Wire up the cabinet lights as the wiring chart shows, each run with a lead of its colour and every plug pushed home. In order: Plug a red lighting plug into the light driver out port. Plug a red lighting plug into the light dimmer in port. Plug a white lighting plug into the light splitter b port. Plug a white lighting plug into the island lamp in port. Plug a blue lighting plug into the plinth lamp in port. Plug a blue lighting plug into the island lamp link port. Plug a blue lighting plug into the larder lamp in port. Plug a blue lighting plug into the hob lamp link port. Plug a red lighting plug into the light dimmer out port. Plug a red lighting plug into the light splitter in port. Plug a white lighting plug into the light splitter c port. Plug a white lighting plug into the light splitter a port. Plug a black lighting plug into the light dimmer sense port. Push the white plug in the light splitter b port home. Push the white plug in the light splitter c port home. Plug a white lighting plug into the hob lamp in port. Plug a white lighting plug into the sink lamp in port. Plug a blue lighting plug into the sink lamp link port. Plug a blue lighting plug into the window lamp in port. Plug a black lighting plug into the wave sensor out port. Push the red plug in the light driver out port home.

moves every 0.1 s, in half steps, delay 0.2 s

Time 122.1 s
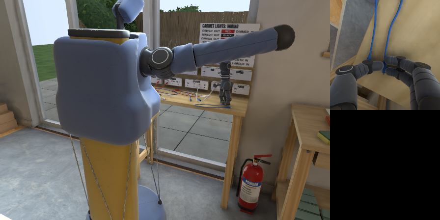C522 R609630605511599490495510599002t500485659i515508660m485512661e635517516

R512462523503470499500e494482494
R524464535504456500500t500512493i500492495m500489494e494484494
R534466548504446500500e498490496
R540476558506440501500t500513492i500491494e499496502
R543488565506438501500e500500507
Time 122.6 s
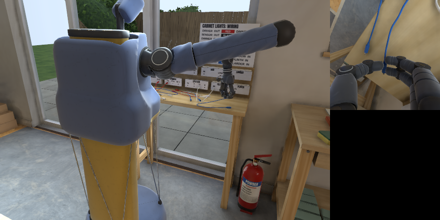C522 R615620613512599497465507593002t500486659i515508660m485512661e633512516

R547496567506436501500
R545504569508436502500t500514491i500489494m500487493e508526510
R543508565508442502500e512536512
R538512557506450501500e510536518
R530514552505462503500t500515490i500488493m500486492e506522525
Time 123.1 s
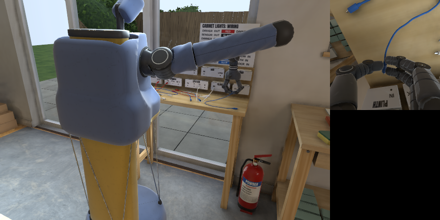C522 R628620632508599508417502556002t500486659i515508660m485512661e635514520

R523516548503472502500
R515512537503482499500
R509508524503490499500e504512514
R504504514503494499500e505520503
R501504505e504518500
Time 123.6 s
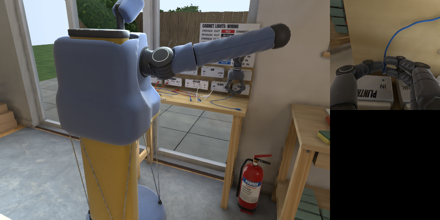C522 R634623643504599511408500538002t500486659i515508660m485512661e635517527

R500502504503498499500e503512499
hold
hold
hold
R498500499500500500500
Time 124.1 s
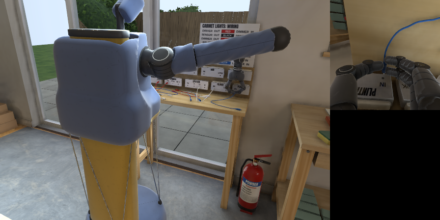C522 R634623644504599512407500537002t500486659i515508660m485512661e636519527

hold
R497498501t500517489i500488492m500485492
R498496503m500484491
R501496505501502498500t500518488i500487491
R502498508501504498500
R502498508
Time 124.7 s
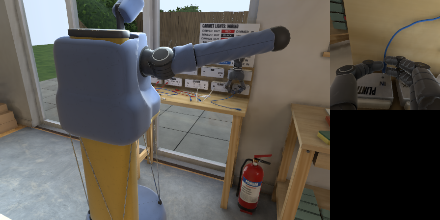C522 R635623644505599512407500537002t500486659i515508660m485512661e636519528

R501498510
R503500511
R504500509
R502500508
R502500508
